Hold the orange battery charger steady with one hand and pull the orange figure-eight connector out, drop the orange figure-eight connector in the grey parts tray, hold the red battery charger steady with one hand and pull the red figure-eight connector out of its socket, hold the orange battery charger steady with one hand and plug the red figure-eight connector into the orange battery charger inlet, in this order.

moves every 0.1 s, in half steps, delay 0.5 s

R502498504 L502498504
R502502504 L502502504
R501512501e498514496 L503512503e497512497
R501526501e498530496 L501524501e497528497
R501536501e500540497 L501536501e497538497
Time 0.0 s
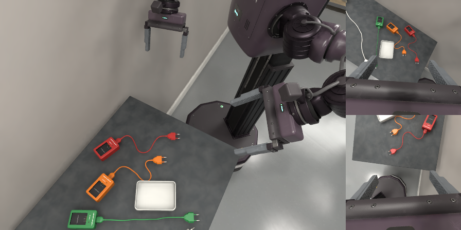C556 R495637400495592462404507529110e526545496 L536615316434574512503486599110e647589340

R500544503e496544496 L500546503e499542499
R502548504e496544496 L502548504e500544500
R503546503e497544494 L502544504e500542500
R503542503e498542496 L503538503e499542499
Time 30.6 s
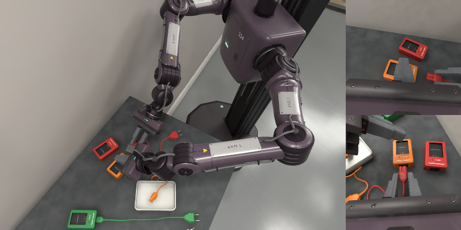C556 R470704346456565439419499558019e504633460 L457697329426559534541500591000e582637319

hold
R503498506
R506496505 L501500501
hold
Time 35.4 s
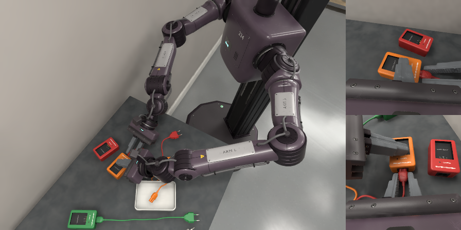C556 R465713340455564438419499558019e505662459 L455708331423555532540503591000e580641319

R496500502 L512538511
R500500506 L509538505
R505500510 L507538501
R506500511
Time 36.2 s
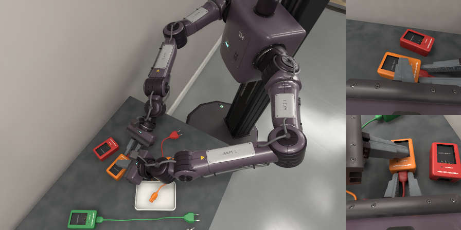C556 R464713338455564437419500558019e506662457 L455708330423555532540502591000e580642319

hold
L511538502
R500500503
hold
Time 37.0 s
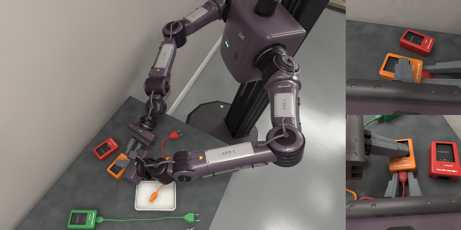C556 R464713339455563437419500558019e506662458 L455708330424555533541502591000e579642319

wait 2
R502490504 L510530501
R507474512 L508516497
R513454518 L504504493500498492500
R513438521 L498492490501494496500
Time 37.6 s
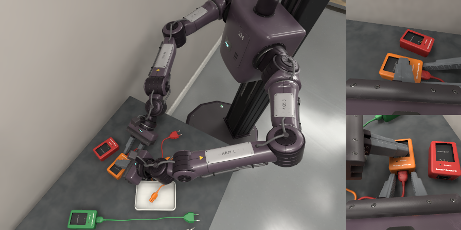C556 R464713339455563437419500558034e505662459 L455708330424555533541502591000e579642319

R512424517 L495486487500492500500
R510412512 L492484485500490503500
R509418511 L495490487502492504500
R506440508
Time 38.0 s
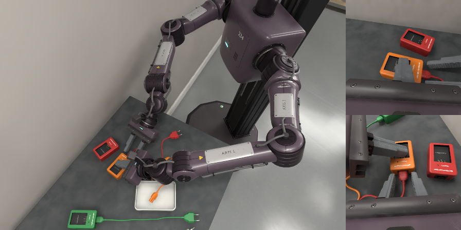C556 R465710340455563437419500558034e504662460 L455708330425556533541501591000e579642319

R503466506
hold
hold
hold
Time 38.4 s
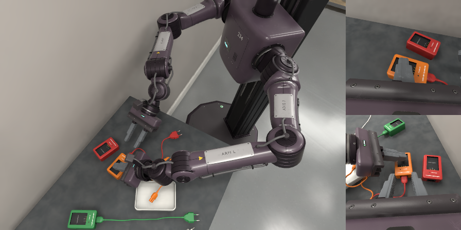C556 R467692343455563437419500558034e501656464 L453706326423556529535500594000e580642319

hold
hold
R504498504 L500498503
hold
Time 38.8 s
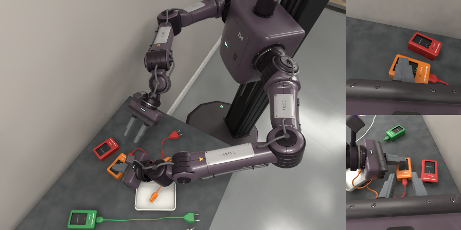C556 R467686344455563437419500558034e500652464 L453706326422556529535500594000e580642319

R502498504 L502498504
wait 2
L497508497
L494516492
L488514481
L479506470
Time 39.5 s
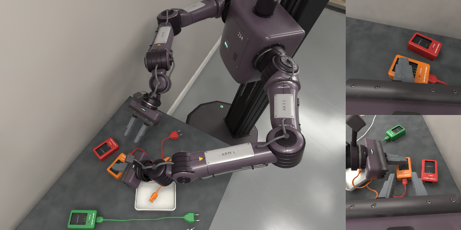C556 R468686344455563437419500558034e500652464 L453706326422556529535500594000e580642319

L476506464
L473506461
L475506460
L476506461
L479506464
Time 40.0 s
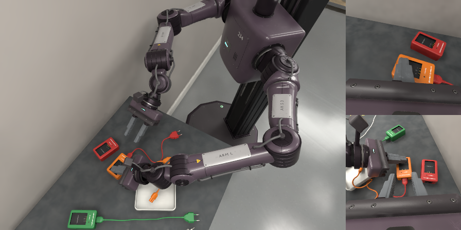C556 R468686344455563437419500558034e500652464 L451708323422555529535500594000e577643320

L481506471
L491506483
L498506496
hold
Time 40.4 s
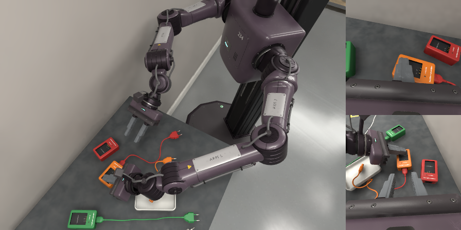C556 R468686344455563437419500558034e500652464 L445708315422555529535500594000e569645322

hold
L507484504
L513460507
L534430513
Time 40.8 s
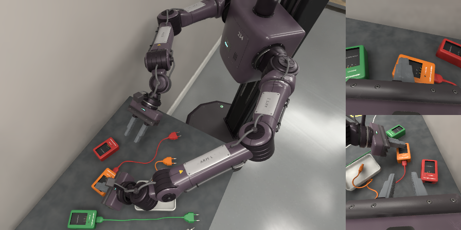C556 R468686344455563437419500558034e500652464 L440708309422555529535500594000e563646325

L559418519499500499540
L569412520
L566420520500500500500
L553438517
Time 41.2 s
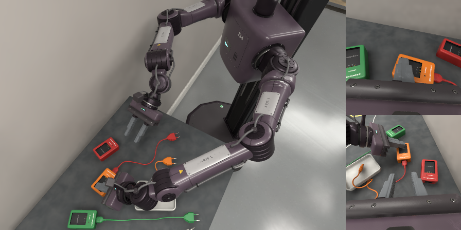C556 R468686344455563437419500558034e500652464 L441707309422555529535500594000e563646325

L536458512
L517478508
L506492505
hold
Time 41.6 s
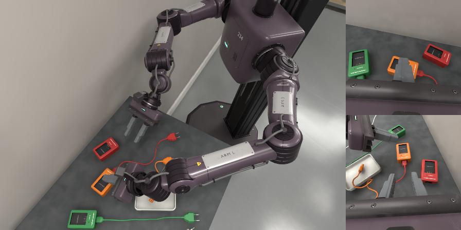C556 R468686344455563437419500558034e500652464 L451691312422556528534501594000e578637320

hold
hold
hold
hold
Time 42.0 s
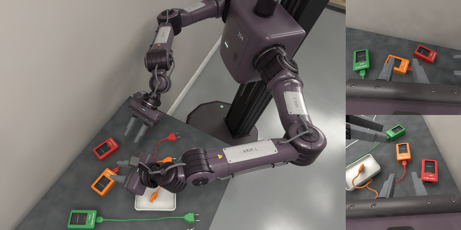C556 R468686344455563437419500558034e500652464 L459681314422556528534501594040e588635318

hold
hold
hold
hold
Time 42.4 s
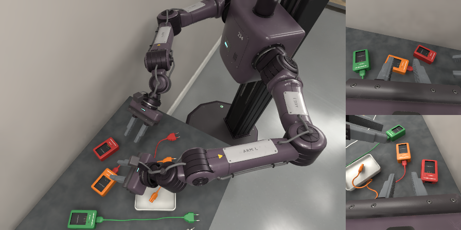C556 R468686344455563437419500558034e500652464 L459681314422556528534500594040e588635318

hold
hold
hold
hold
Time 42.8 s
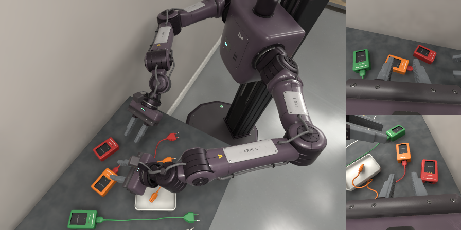C556 R468686344455563437419500558034e500652464 L459681314422556528534500594040e588635318

done
